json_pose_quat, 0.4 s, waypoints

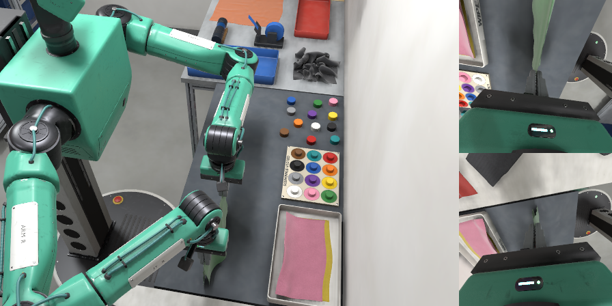R 481 -335 127, 0 0 -100, -100 -1 0, 2. L 484 -123 125, 0 1 -100, -100 -1 0, 2. Base. Camera 637 -818 1092, -13 65 -75, 98 19 0
{"right": {"position": [0.481, -0.335, 0.127], "rotation": [0.001, -0.711, 0.703, 0.001], "gripper": 0.002}, "left": {"position": [0.484, -0.123, 0.125], "rotation": [0.002, -0.709, 0.705, 0.001], "gripper": 0.002}, "base": [0.000, 0.000, 0.000]}

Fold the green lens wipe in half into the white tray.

{"right": {"position": [0.481, -0.335, 0.168], "rotation": [0.000, -0.711, 0.703, 0.001], "gripper": 0.000}, "left": {"position": [0.483, -0.122, 0.166], "rotation": [0.003, -0.709, 0.706, 0.002], "gripper": 0.000}}
